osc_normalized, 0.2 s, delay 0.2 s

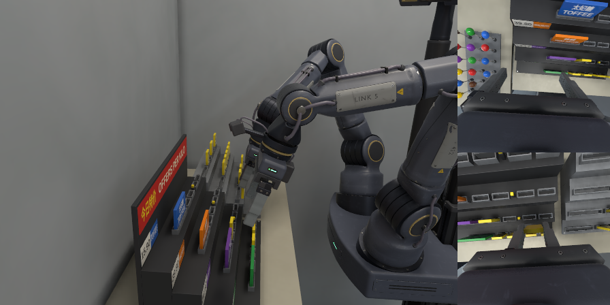R 452 3 184, 34 -1 -94, -1 -100 0, 35. L 424 333 274, 34 0 -94, 0 -100 0, 107. Base. Camera 421 1008 620, 7 -94 -33, -100 -8 2

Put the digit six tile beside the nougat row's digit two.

[0.077, 0.145, -0.094, 0.000, 0.000, 0.000, 0.51, 0.000, 0.003, -0.001, 0.000, 0.000, 0.000, -0.94, 0.000, 0.000, 0.000]
